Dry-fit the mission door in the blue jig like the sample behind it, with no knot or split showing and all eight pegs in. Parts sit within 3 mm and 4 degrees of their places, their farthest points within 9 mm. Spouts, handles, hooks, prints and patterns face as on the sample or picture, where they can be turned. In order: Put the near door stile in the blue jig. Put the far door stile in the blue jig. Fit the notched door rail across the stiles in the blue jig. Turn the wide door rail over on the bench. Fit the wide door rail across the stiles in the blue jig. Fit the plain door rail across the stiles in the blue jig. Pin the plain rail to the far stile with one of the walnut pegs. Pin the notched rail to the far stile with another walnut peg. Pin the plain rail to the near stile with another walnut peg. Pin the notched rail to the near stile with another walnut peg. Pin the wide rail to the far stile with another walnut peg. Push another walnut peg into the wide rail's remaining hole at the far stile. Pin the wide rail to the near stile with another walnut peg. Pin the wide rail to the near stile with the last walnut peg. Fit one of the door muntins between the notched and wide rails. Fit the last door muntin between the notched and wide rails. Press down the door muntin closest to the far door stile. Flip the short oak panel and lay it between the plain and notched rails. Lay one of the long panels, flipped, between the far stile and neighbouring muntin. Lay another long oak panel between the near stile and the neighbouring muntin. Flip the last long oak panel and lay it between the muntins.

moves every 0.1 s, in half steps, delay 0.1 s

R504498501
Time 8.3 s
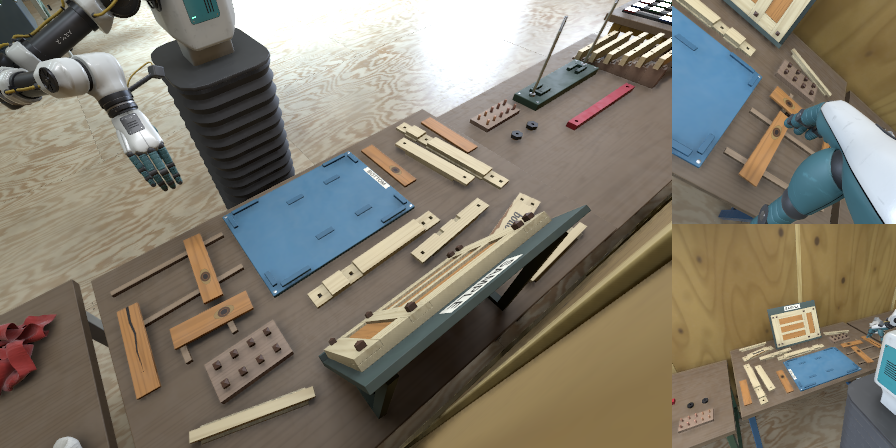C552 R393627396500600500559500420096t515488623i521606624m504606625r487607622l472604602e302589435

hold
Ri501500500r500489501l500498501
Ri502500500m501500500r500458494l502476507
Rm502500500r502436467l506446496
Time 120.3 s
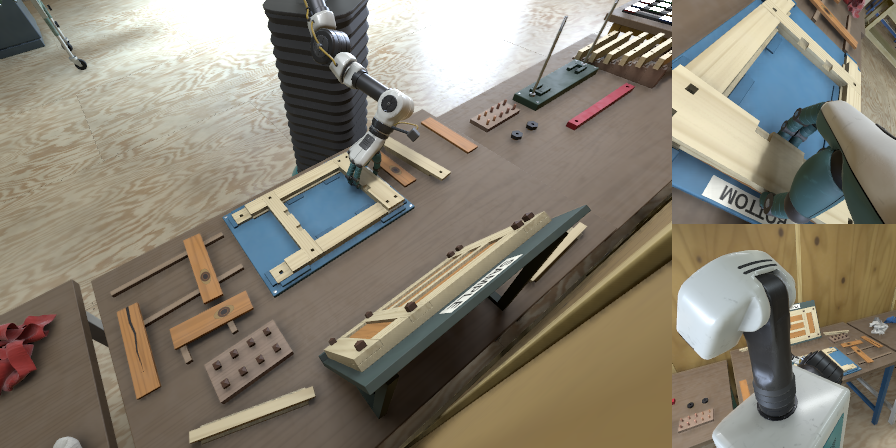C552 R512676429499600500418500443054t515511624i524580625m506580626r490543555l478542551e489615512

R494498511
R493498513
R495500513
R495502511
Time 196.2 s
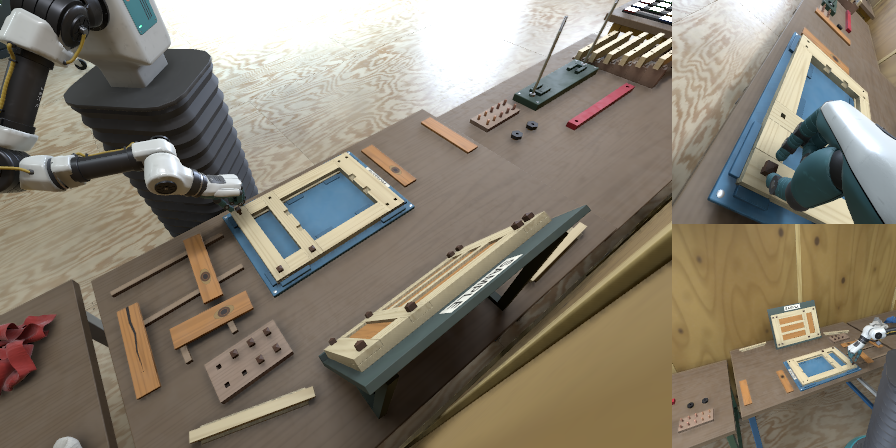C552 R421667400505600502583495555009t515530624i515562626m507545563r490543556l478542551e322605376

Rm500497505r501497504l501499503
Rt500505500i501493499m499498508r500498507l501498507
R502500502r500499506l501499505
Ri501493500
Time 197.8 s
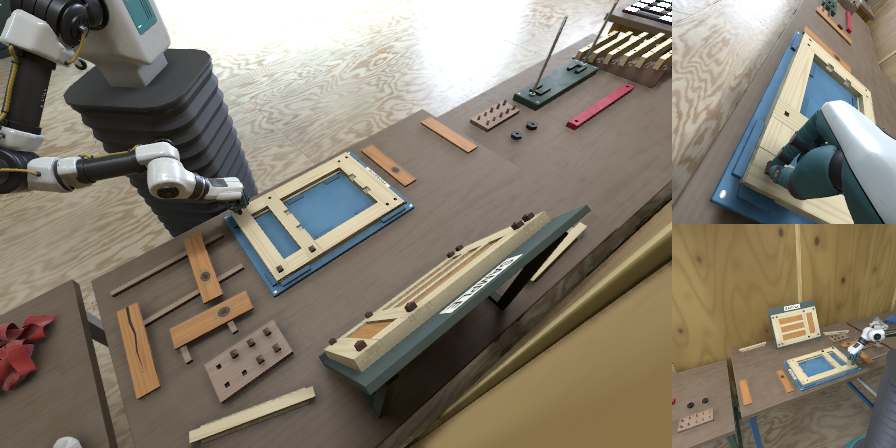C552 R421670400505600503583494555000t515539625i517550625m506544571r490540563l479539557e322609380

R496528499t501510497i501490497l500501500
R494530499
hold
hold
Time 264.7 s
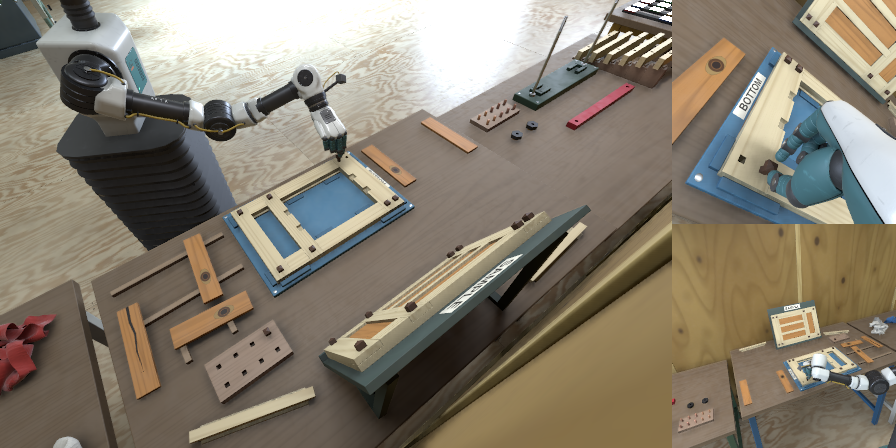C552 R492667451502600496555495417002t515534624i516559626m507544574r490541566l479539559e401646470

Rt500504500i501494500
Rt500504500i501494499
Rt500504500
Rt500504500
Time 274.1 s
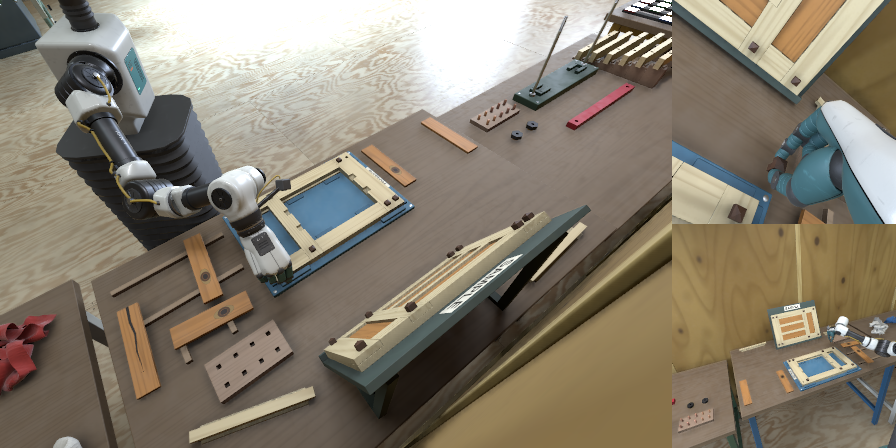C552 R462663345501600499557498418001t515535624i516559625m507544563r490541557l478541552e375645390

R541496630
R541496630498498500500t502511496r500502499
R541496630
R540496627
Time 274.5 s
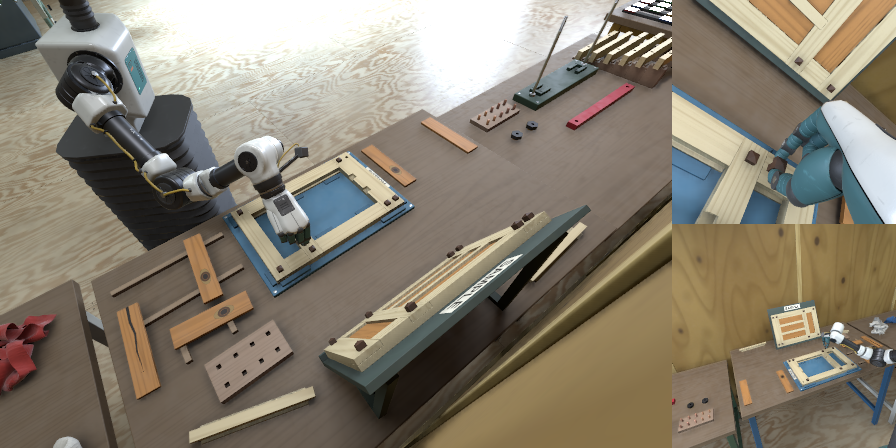C552 R470663370502600498558497418002t515535624i516559625m507545563r490542556l478542551e384653406

R540496627
R540496627
R539498629498500500500
R540496627498500498500
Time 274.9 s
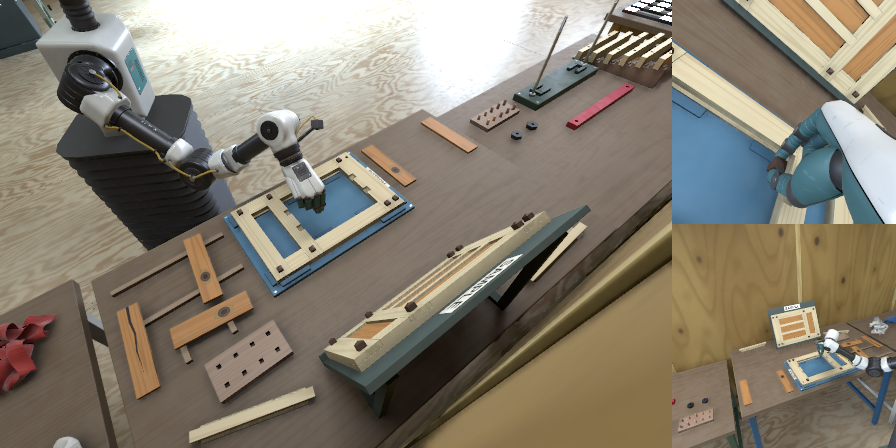C552 R479663398502600497558497418002t516535624i516559625m507545563r490543555l478542551e395656432

R542498628
R540496627
R539498629
R539496629498500498500
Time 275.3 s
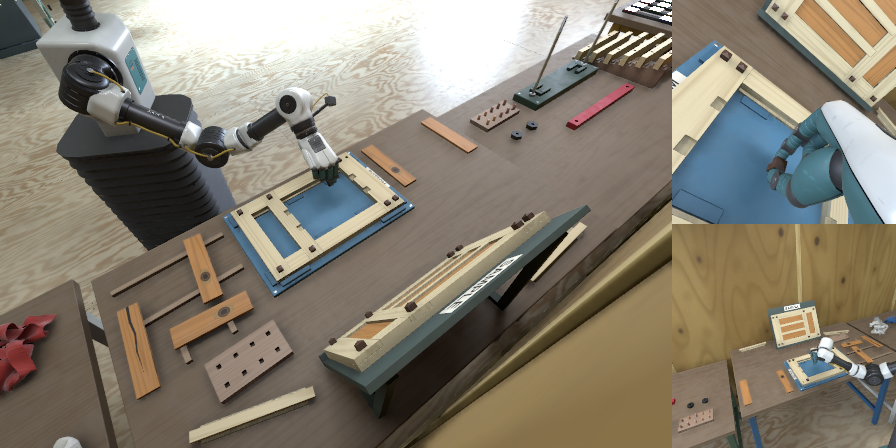C552 R486663420502600497558496418002t516535624i516559625m507545563r490543555l478542551e399653447

R540496627
R539496623
R533498610
R526500589498498500500
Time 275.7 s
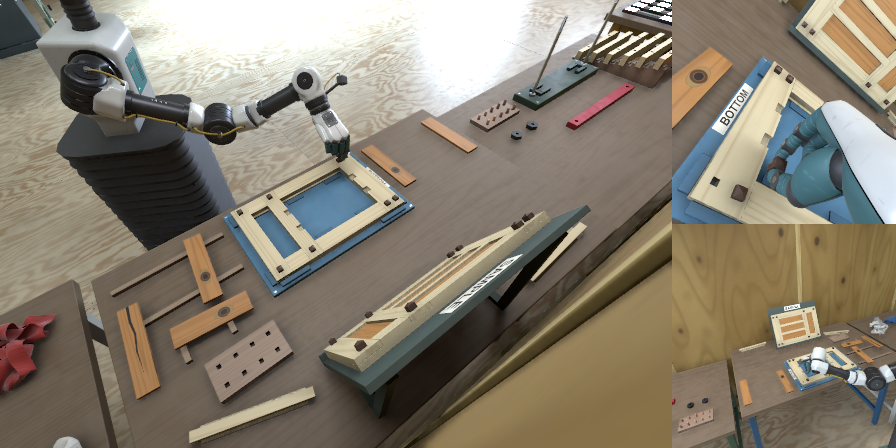C552 R495663447503600496558495418002t516535624i516559625m507545563r490543555l478542551e403643467

R515508561
R507518532
R500520508
R498512502
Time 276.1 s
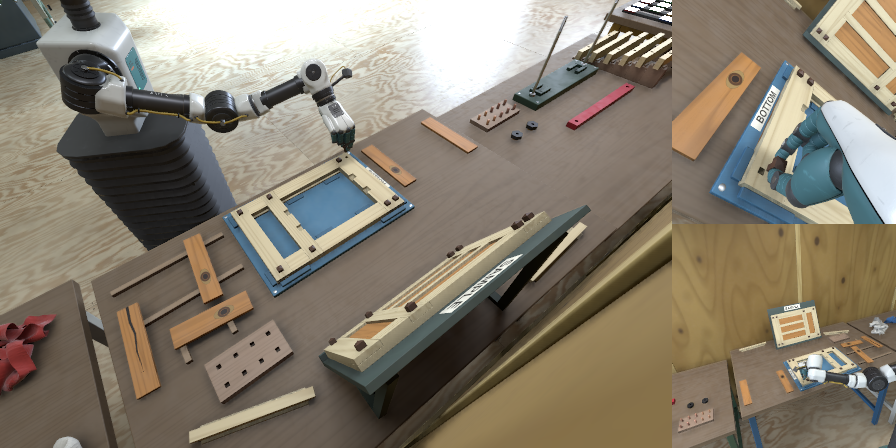C552 R498667455503600495558495419002t516535624i516559625m507545563r490543555l478542551e404640471

hold
R498496502
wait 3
R498496500t501511497i502487495
hold
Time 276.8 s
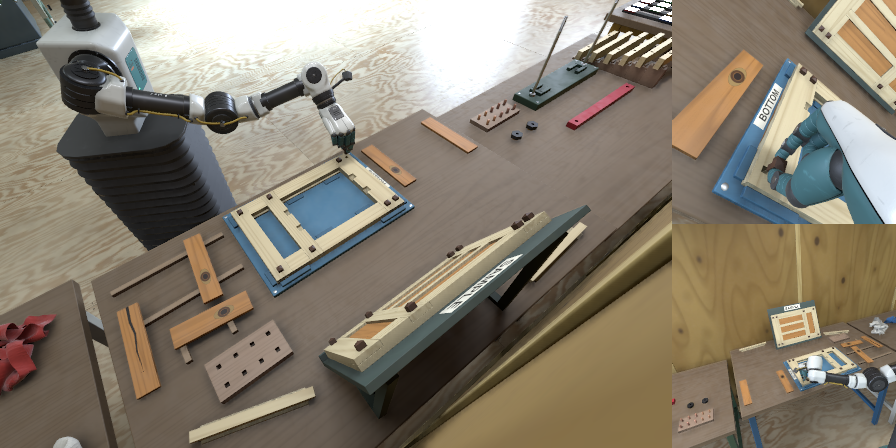C552 R498667455503600496558495419002t516535624i516559625m507545563r490543555l478542551e404640471

R498496500
hold
hold
hold
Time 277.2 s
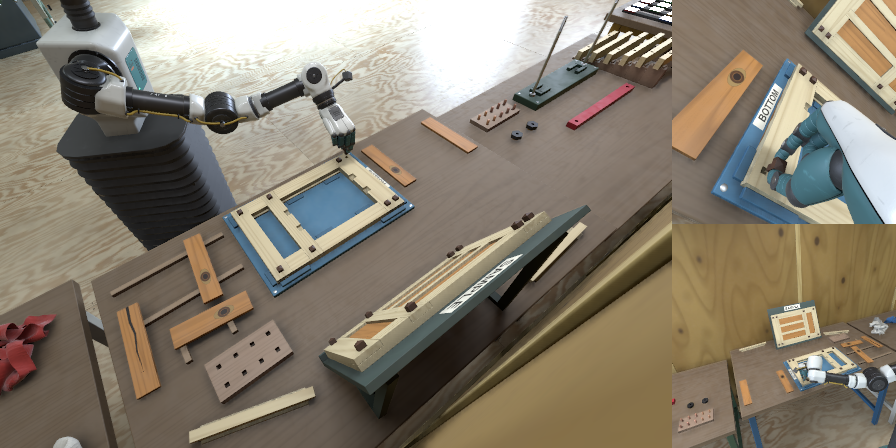C552 R498667455503600496558495419002t515534624i516558625m507545563r490543555l478542551e404640471

R498500502500504500500
R498504500500508500500
R498508500500508500500
R498508502500506500500
R498510502
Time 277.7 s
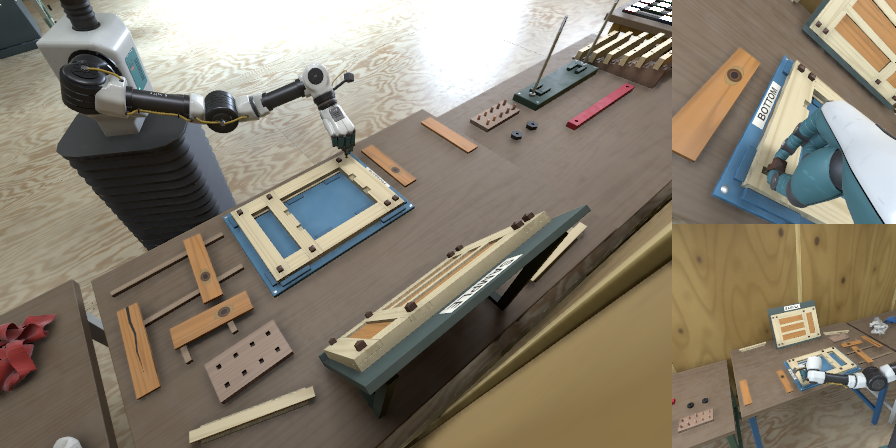C552 R498669455503600496555495417002t515534624i516558625m507545563r490543555l478542551e404639471

R498508502
R496510501
R496508501
R498508502t502512496i502489496
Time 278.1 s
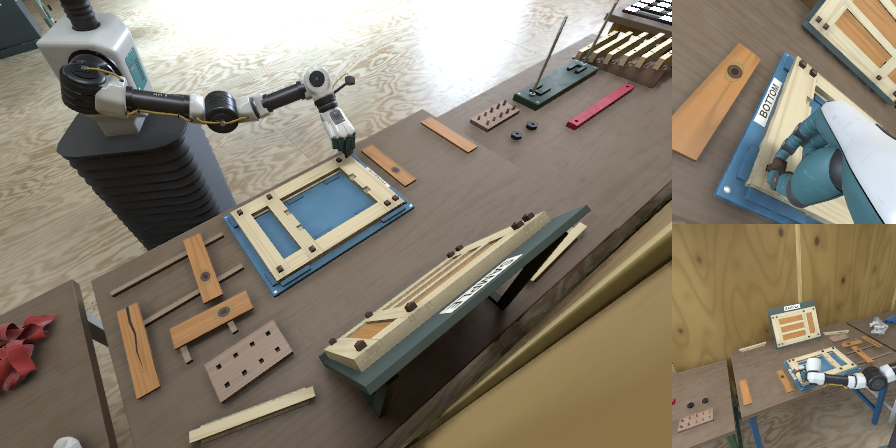C552 R498671455503600496554495416002t515534624i516558625m507545563r490543555l478542551e404640471

R498504502
R498504502500500500500
hold
hold
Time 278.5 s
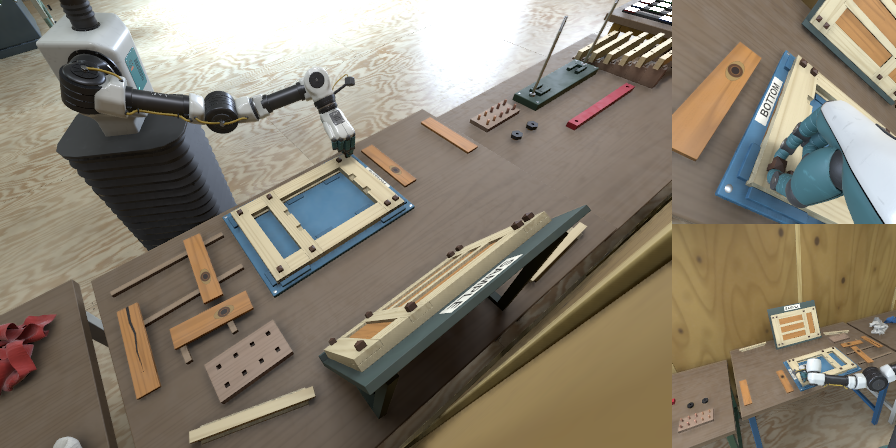C552 R498671455503600496554495416002t516534624i517558625m507545563r490543555l478542551e404640471

R498498502t501506498i500494498
R498494502t500500501i500499500
R498486502t500498500i500502500
R496478501t500498500i500502500
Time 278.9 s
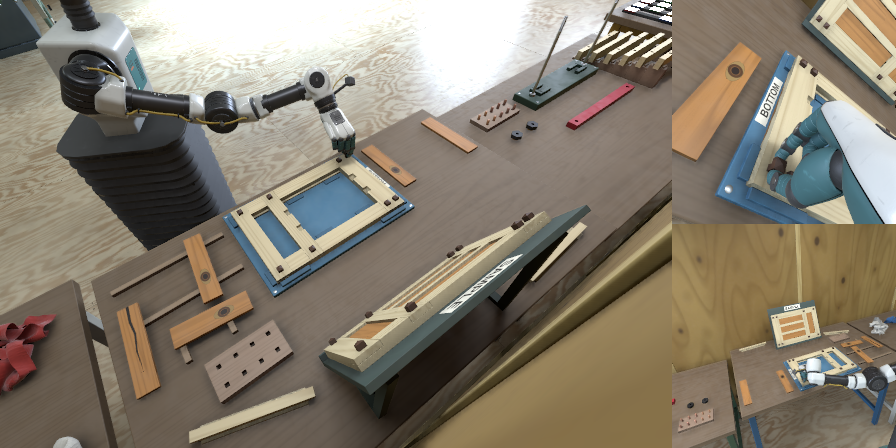C552 R498671455503600496554495416004t516533624i517559625m507545563r490543555l478542551e404640471

R496474501
R495474503i500501500
R497482503i500502500m500500502r500499502l500499501
Rt500499500i499502500m500497504r500498506l501498505
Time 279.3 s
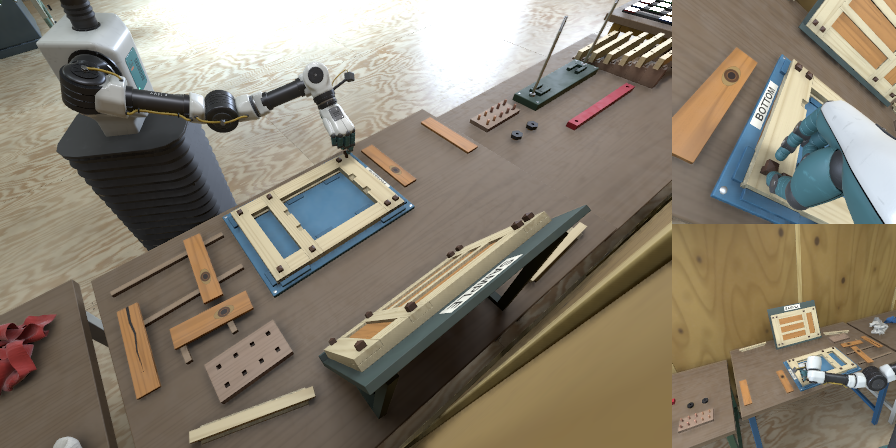C552 R498667455503600496554495416006t516532624i517560625m507545563r490543555l478542551e404639471

Ri499502500m500499508r500499504l500499504
Rr500497504l501498504
Rm499500504r500499505l500499504
Rt500504500i500496500m499500505r500499506l501499505
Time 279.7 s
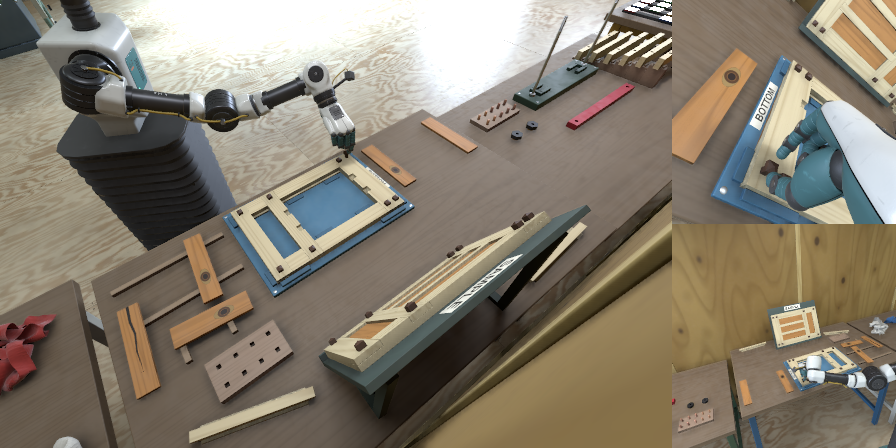C552 R498667455503600496554495416007t516531624i516563625m507543570r490540561l478539555e405639471

hold
hold
Rt499504500i500496500
Ri500496500
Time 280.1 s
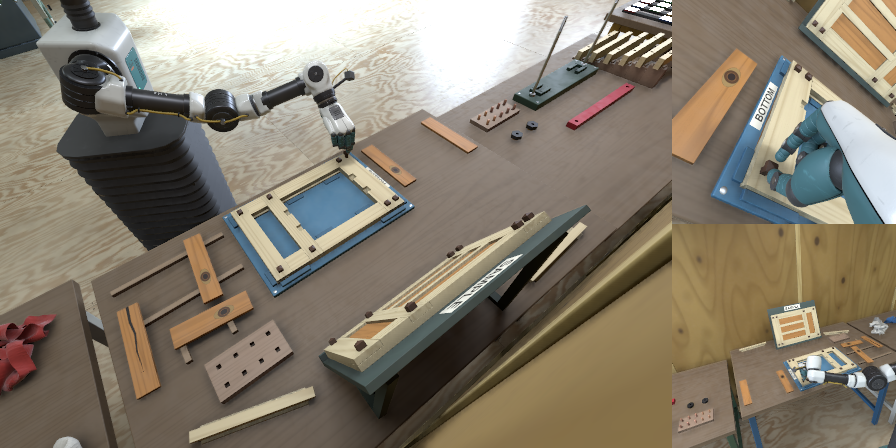C552 R498667455503600496554495416001t515535624i516559625m506543574r490540566l479539560e405639471

Rt499503500i500496500
Rt500504500i501495500
hold
Rt500504500i500496500
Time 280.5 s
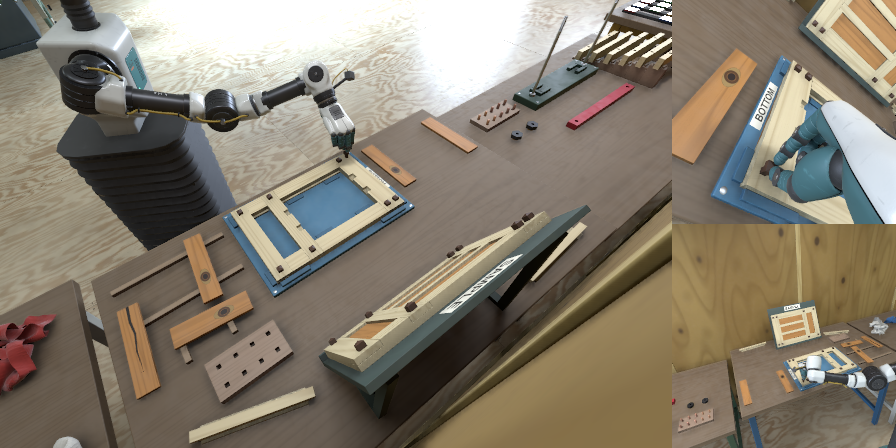C552 R498667455503600496554495416000t515539624i516554626m506543574r490540566l479539560e405639471

Rt500504500i500497500
R498498502t501506498i501493497m500500499r500500499l500500499
Rt502516494i503482493m500500497r500500497l500500498
R498502502t501510497i502489497l501500497
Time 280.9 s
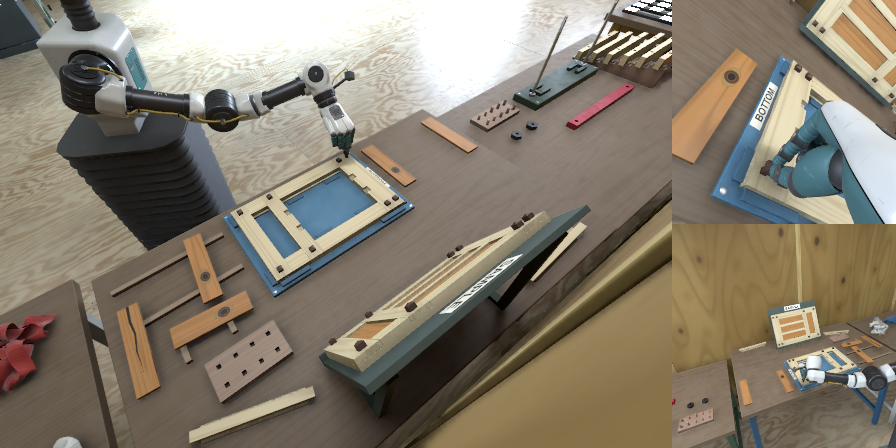C552 R498667455503600496554495416000t515541624i517552625m506543574r490540566l479539559e405639471

R496506501t500504499i500495499m500500497r500500497
R496510499m500500497r500500497l501501497
R496514499t501507498r500501498
R496520499t502512497i501492497l500501499
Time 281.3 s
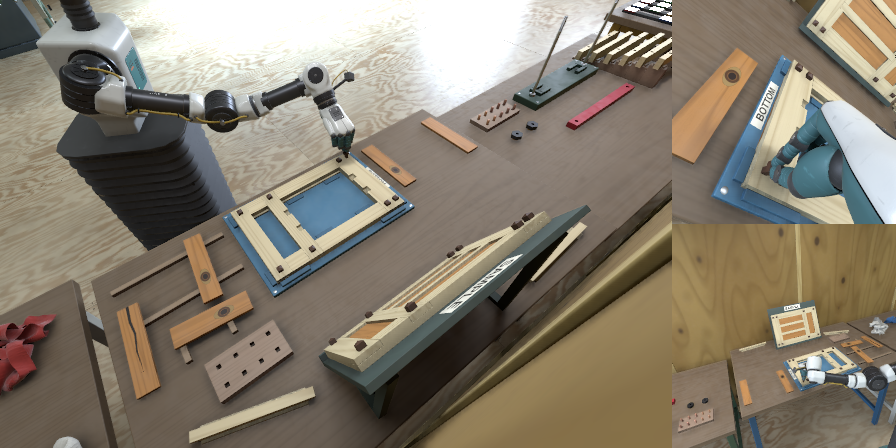C552 R498668455504600496554494416000t514540625i517550625m506543570r490540562l479539556e404639471

R496524501t502514496i501490496
R495528503t501508498i500495498
R493530503t501503499i499501500m500500502r500500502l500500502
R493536503m500500503r500499503l500499503
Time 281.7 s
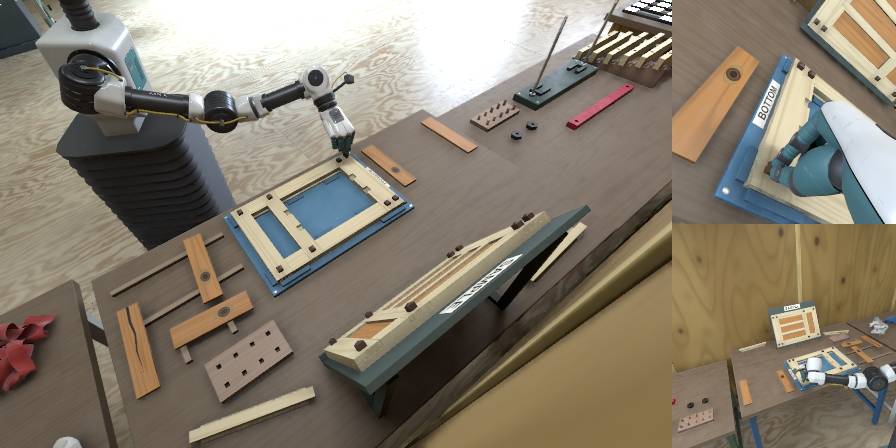C552 R498670455504600496554494416000t513540625i517549625m506543569r490541561l479540555e404640471

R492536500m500500504r500499503
R490538500
R488542499i500501500r500500501l500500501
R490546500r500500501
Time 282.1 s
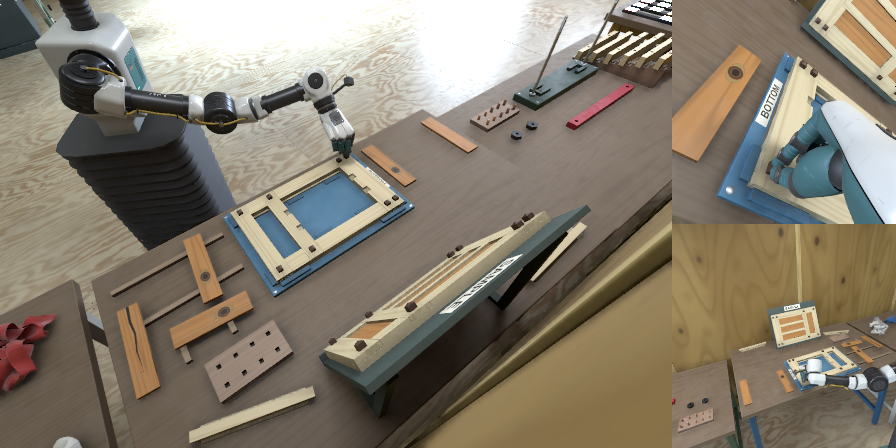C552 R498671455506600495554493416000t514539625i517550625m506543573r490540565l479539558e404641471

R490546500
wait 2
R490534500501500506500
R492520500
R494498501500500502500
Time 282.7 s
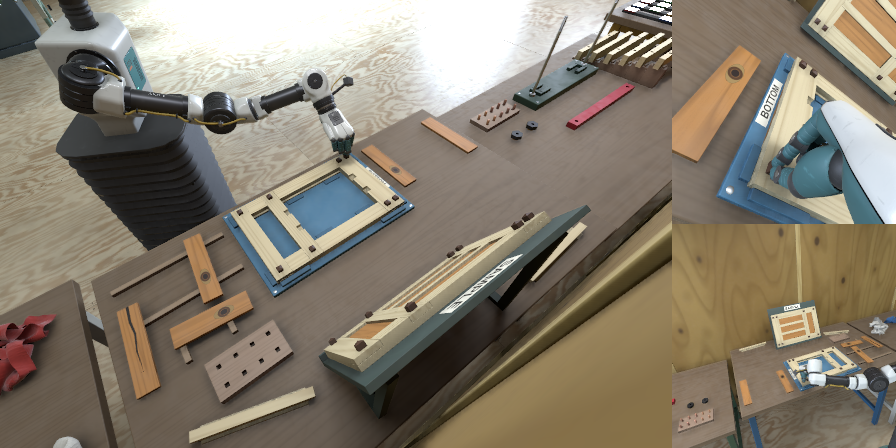C552 R498671455506600496554493416000t514539625i517550625m506543573r490540565l479539559e403641471

R496478501
R496466501498500498500m500500501r500500501l500500501
R498460502
R495474503
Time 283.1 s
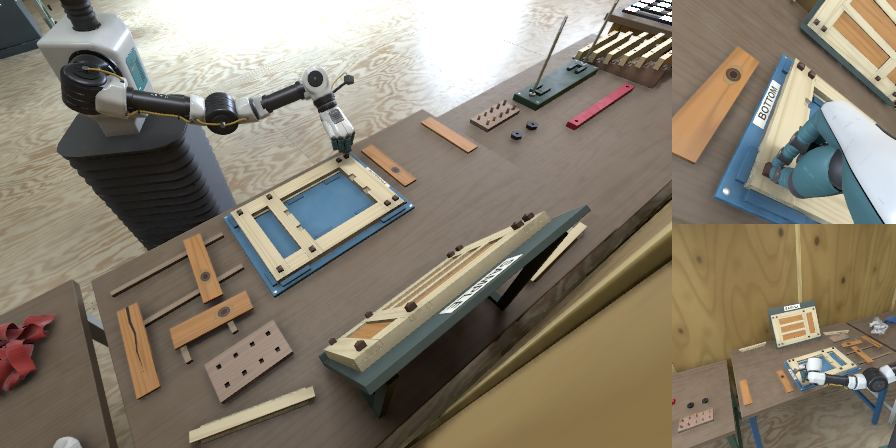C552 R498668454506600495554493416000t514539625i517550625m506543574r490540566l478539559e404641471

hold
R498496502
hold
hold
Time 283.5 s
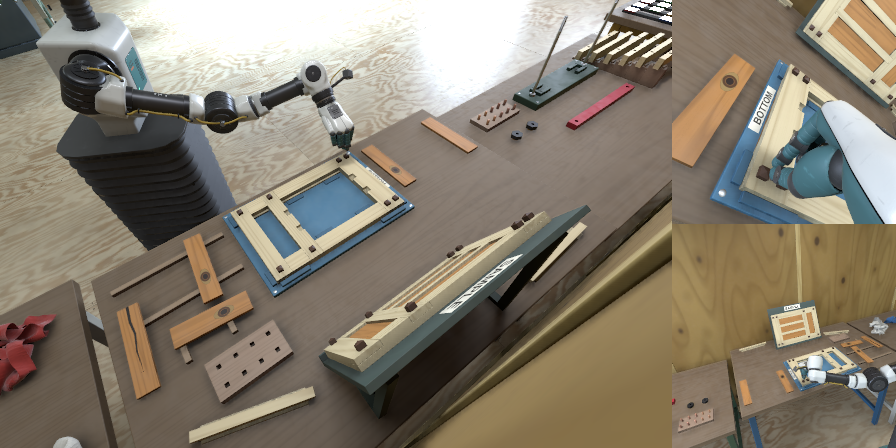C552 R498666455506600495554493416000t514539625i517550625m506543574r490540566l478539560e404640471

Ri500502500
Rt501496501i499510502m500500506
Rt501479503i499529504m499504525
Rt498460501i503546502m499529545
Rt502464500i504543499m500552543
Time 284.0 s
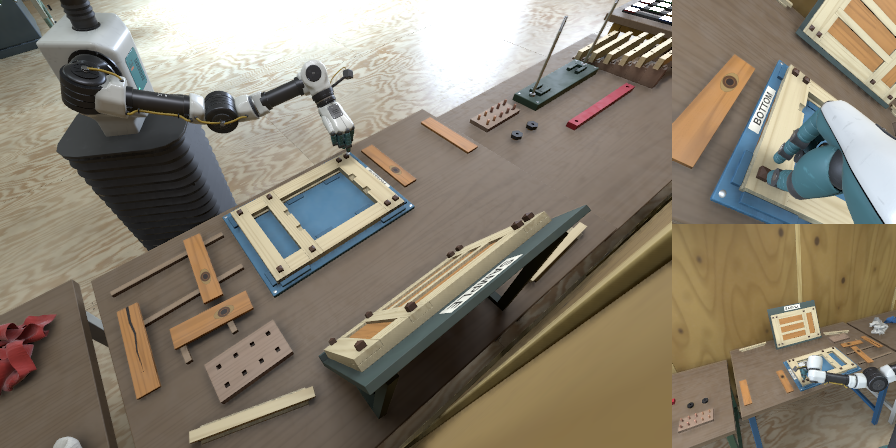C552 R498666455506600495554493416011t515528627i516565628m505543590r490540566l478539560e404640471

Rt501467495i505527497m501553526
Ri504511498
Ri504509498m501517500
Rm501509500
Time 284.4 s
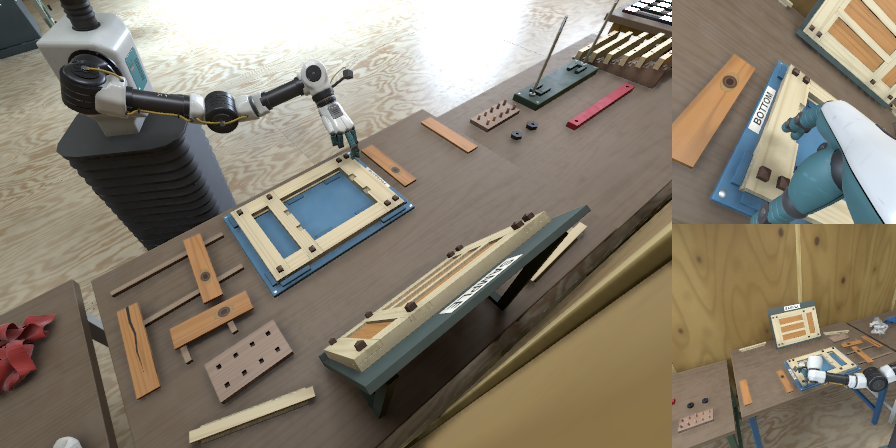C552 R498666455506600495554493416094t515490624i522600626m506599626r490540566l478539560e404640471

Rm500506500
B503499495
Ri500502499 B510497485
B518495473
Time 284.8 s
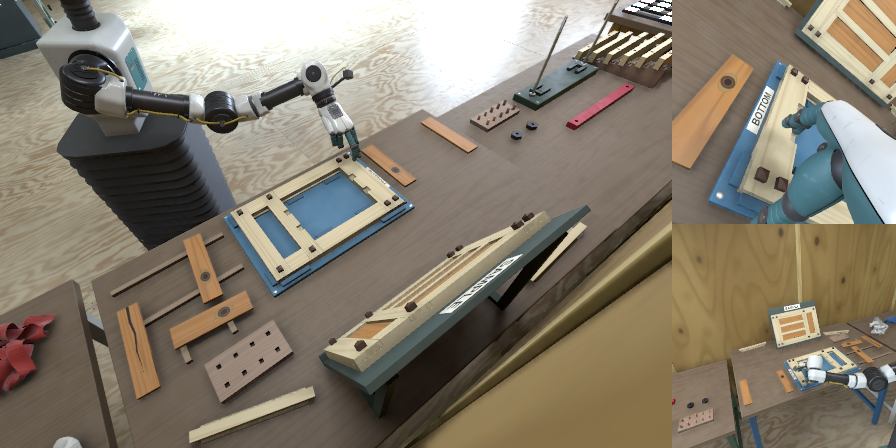C552 R498665453506600495553492416096t515488623i524604625m506606626r490540566l478539560e404640471

B526492461
B533490451
B537488444
B541486438
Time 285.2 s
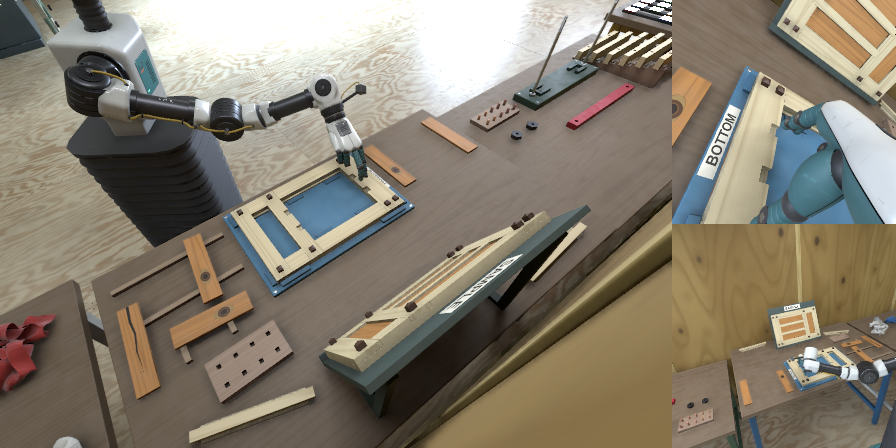C552 R504666429505600494543493410096t515488623i524602626m506606626r490540566l478539560e411640460

B543485434
B544485433
B543486435
B541486437
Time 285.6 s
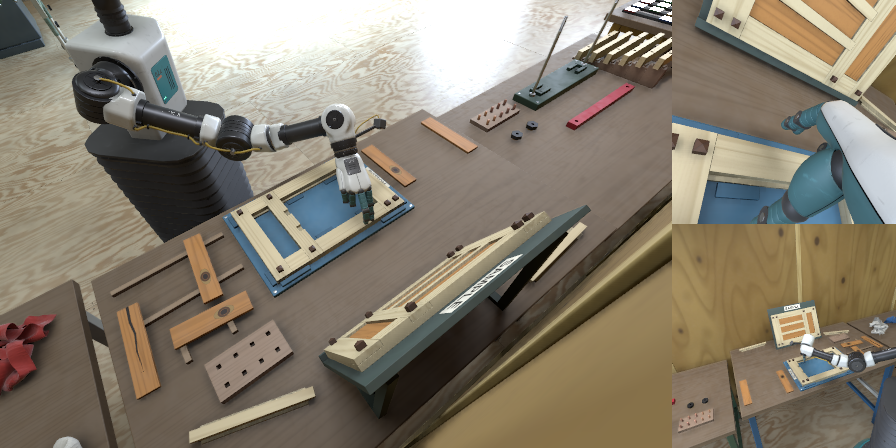C552 R507666385504600493523493403096t515488623i524602626m506606626r490540566l478539560e424640433

B537487443
B533489450
B527492459
B519494470
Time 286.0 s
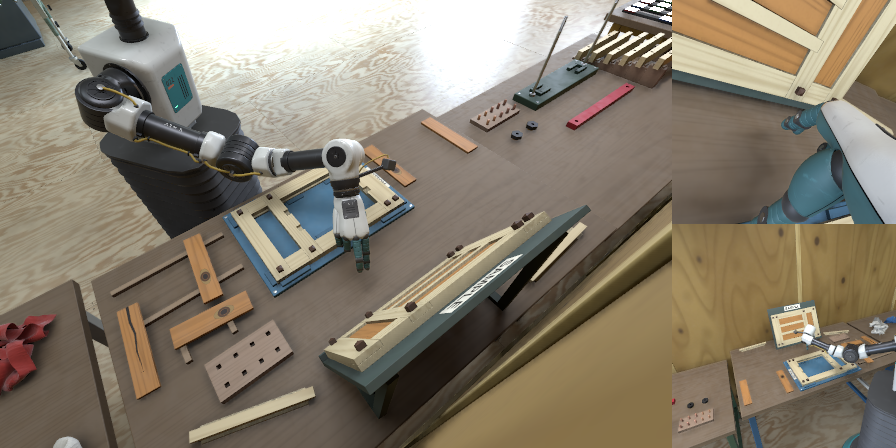C552 R504666357503600493509493401096t515488623i524602626m506606626r490540566l478539560e427640418

B512496482
R497494505
hold
hold
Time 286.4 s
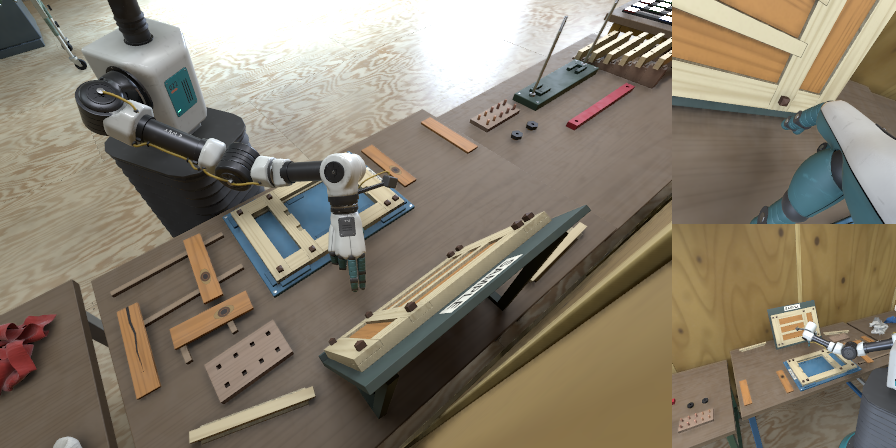C552 R502666349503600493505493400096t515488623i524602626m506606626r490540566l478539560e428640410

hold
hold
hold
hold
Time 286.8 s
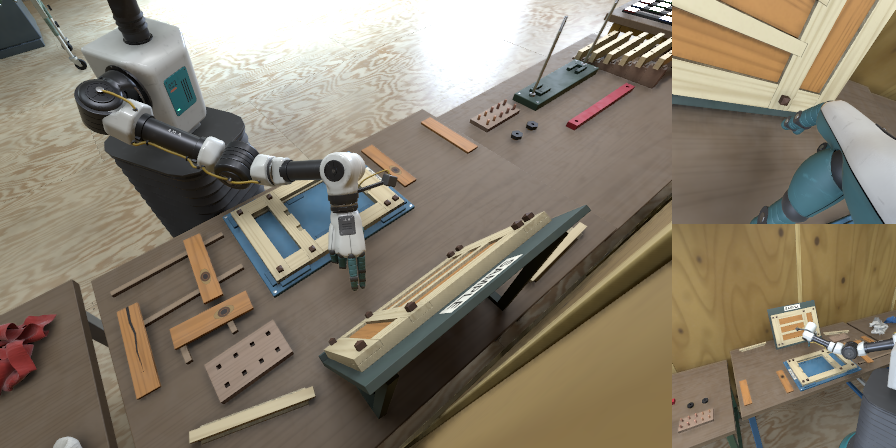C552 R502666349503600493505493400096t515488623i524602626m506606626r490540566l478539560e428640410

hold
hold
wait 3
R488496487500498500500t500512502i500495500m500493500
R476496470t500517502i500491500m500488500
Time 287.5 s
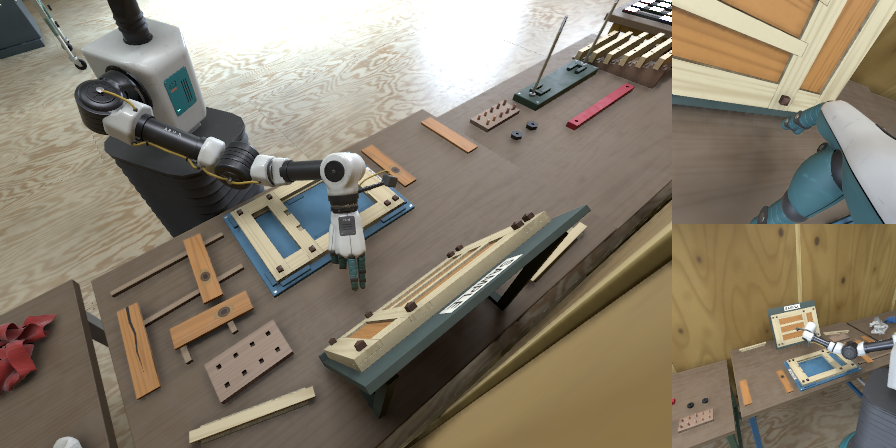C552 R502666348503600493506493400096t515490624i524600626m506605626r490540566l478539560e428640410

R455496443502494500500t500515501
R441496424502492500500t500510499i500496498m500489499
R429498405502490500500t500509500i500494499m500489500
R423498395502490500500t500513500i500490500m500488500
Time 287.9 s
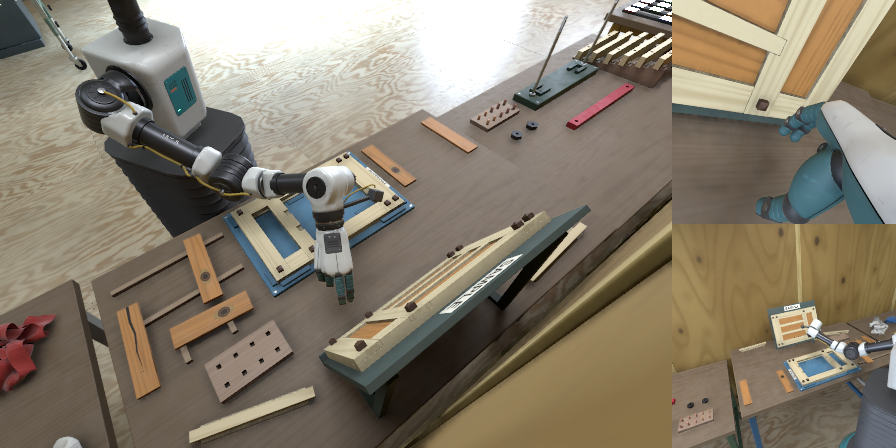C552 R491666334503600494510494401068t515507624i523591625m506590625r490540566l478539560e422646401

R419496392503490503500t500513500i500489500m500488500
R417496392503488503500t500510500i500489500m500488500
R419496392502488500500t500507500i500489500m500489500
R417496392502488500500t500502500i500495500m500495500
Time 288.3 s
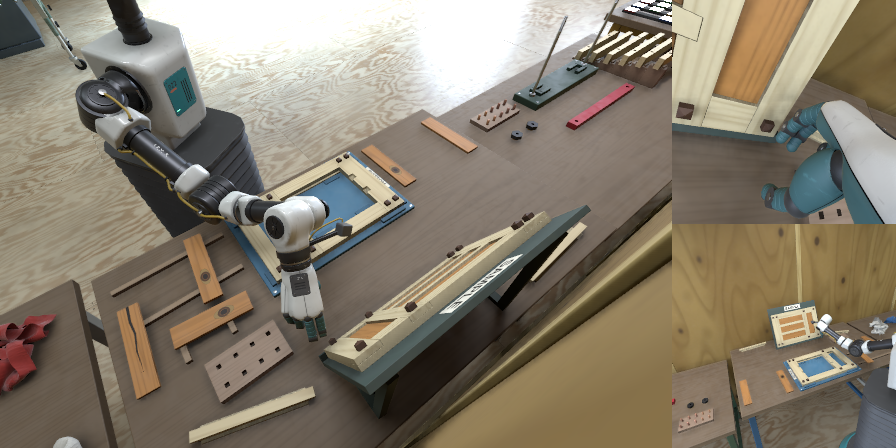C552 R477666314502600497517496402043t515519625i523579626m506577625r490540566l478539560e415648389

R419496394502488502500t500502500i500494500m500496500
R417496392502488502500t500503499i500497499m500497499r500500499l501500499
R419496392502490500500t500511497i500493498m500493498r500500498l501500498
R422496397502490500500t500504499i500497499m500498499r500500499l500500499
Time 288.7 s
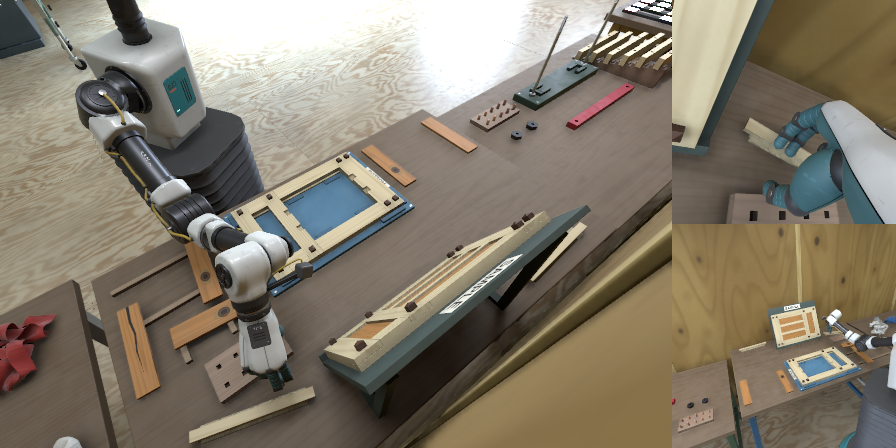C552 R462667292501600499525498403033t515523624i523571625m506571625r490540566l479539559e404647374

R432498416502490502500t500509498i500495499m500496499r500501498l500501498
R449502436t500494501i500502501m500503501r500500501l500500501
R470514467500496500500
R488522489t500493502
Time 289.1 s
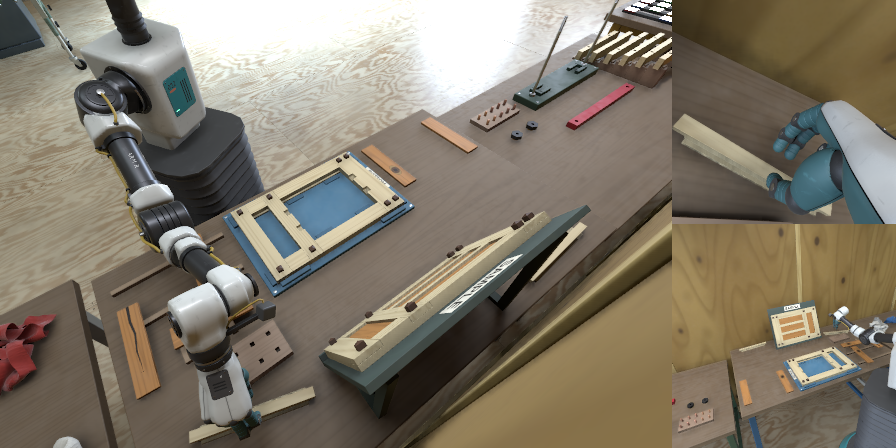C552 R450667276500600500531500405026t515528623i523568625m506568624r490540565l479539558e397640363

R496518501
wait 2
R499496504
hold
R499502504
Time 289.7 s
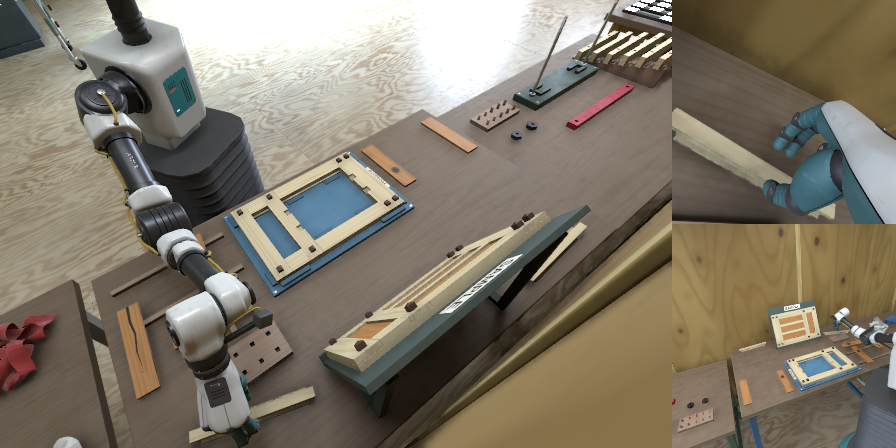C552 R449671275500600500531500405033t515523625i523570625m506570625r490540566l479539559e396640363

R499512504
R497524503
R497532503
R497530503
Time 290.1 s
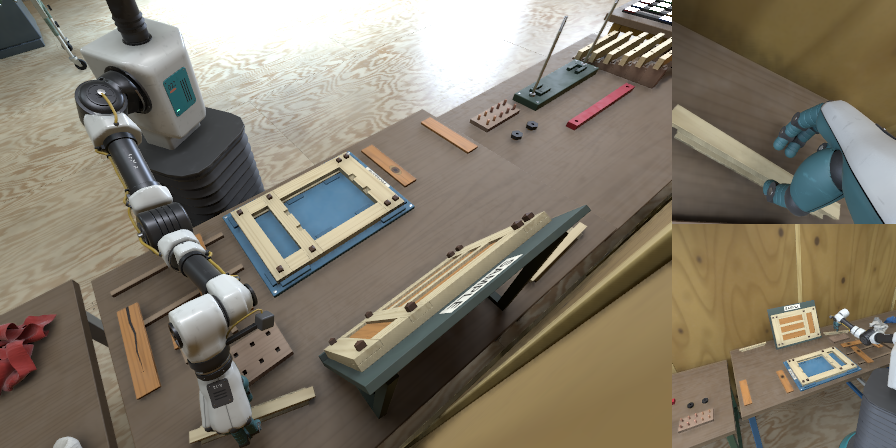C552 R449674275500600500531500405033t515523625i523570625m506570625r490540566l479539559e395642363

R499524504
R499514504
hold
R499498504
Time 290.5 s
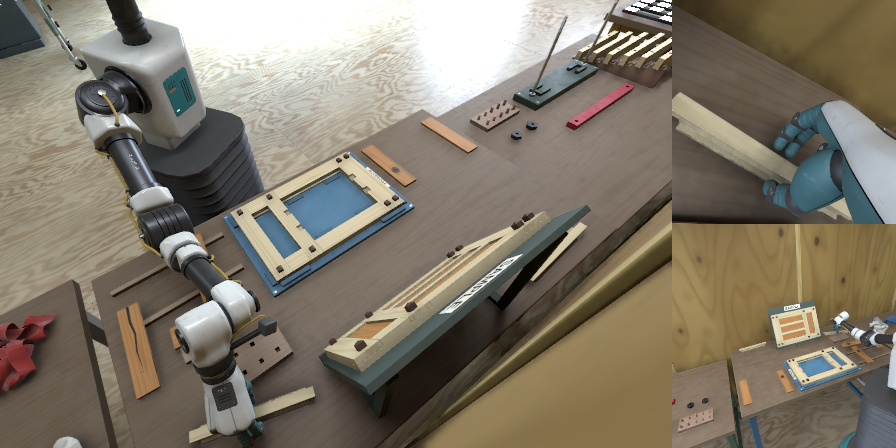C552 R449679275500600500531500405033t515523625i523570625m506570625r490540566l479539559e395643364

R499496504
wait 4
R499494506
hold
hold
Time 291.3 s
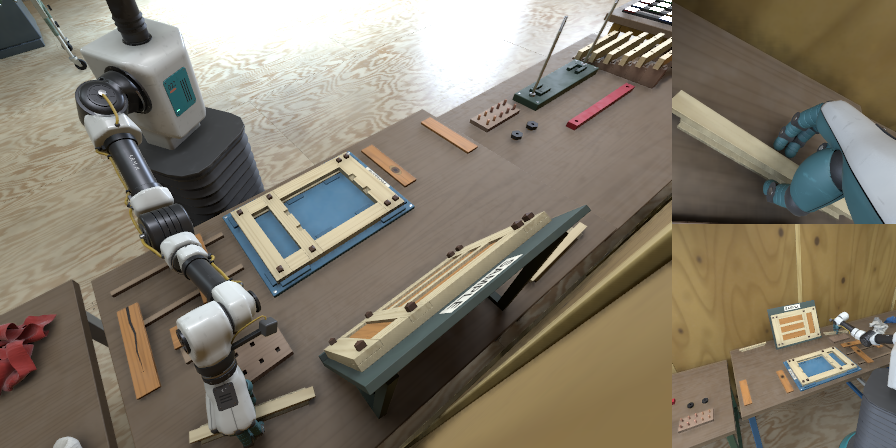C552 R449680275500600500531500405033t515523625i523570625m506570625r490540566l479539559e395643364

hold
Rt500507499i500496500m500496500
Rt500507499
Rt500506500i500496500m500496500
Rt500503500i500496500m500496500
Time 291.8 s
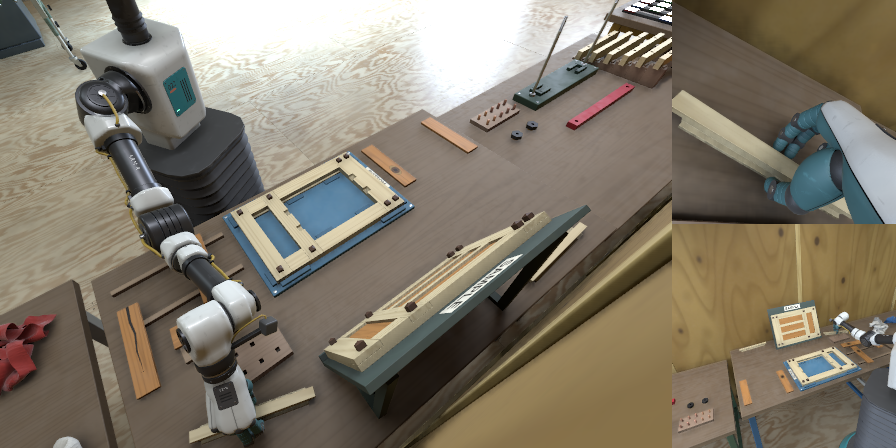C552 R449680276500600500531500405026t515527624i523568625m506568625r490540566l479539559e395643364

Rt500502500i500496500m500496500
Rt500503500i500496500m500496500
Rt500499500i500496500m500501500
Ri500496500
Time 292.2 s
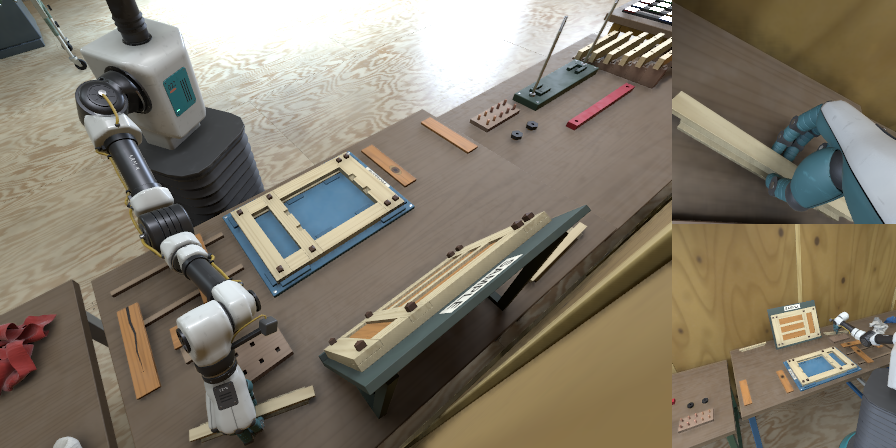C552 R449680276500600500531500405019t515530624i523563625m506564625r490540566l479539559e395643364

Rt500501500i500499500m500499500
Rt500509498i500498499m500495499r500500499l500500499
Rt501517495i499495498m500492497r500500497l500500498
Rt502521493i499492497m500490496l501500497
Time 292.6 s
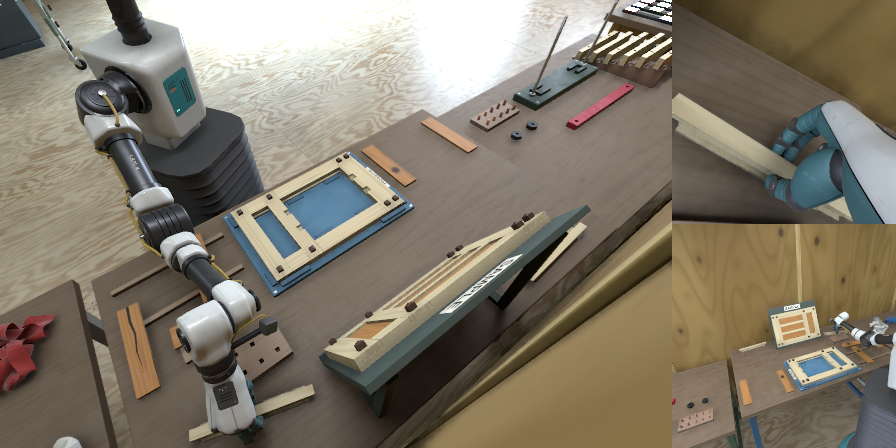C552 R449680276500600500531500405019t515529624i524562625m506564625r490540566l479539559e395643364

R497494503i499491497r500500497
R499484504r500500497l501501497
R499470504t502518494i498490497m499489495
R499452504m499488495r500500497l500500498
